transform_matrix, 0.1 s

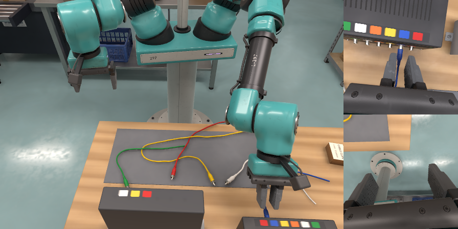R 564 -348 978, 0 0 -100, 0 -100 0, 94. L 920 53 877, 56 -11 -82, -20 -98 0, 18. Camera 1145 -199 1425, -69 8 -72, 12 99 0
right matrix: 1.000 0.000 0.000 0.564 0.000 -1.000 0.001 -0.348 0.000 -0.001 -1.000 0.978; gripper: 0.094
left matrix: 0.805 -0.196 0.560 0.920 -0.164 -0.981 -0.108 0.053 0.570 -0.005 -0.821 0.877; gripper: 0.018

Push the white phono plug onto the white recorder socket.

right matrix: 1.000 0.000 0.000 0.564 0.000 -1.000 0.000 -0.348 0.000 0.000 -1.000 0.978
left matrix: 0.768 -0.367 0.525 0.894 -0.305 -0.930 -0.204 0.045 0.563 -0.003 -0.826 0.887; gripper: 0.038
